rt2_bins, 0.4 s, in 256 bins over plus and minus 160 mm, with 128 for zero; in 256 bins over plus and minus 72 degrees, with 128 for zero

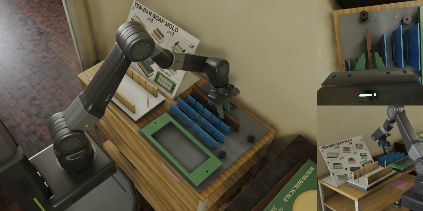R 629 -290 780, 0 -37 -93, -100 0 0, 26. Base. Camera -101 -710 1824, 41 47 -78, 75 -66 0

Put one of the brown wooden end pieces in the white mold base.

0 128 128 125 128 128 128 254 128 128 128
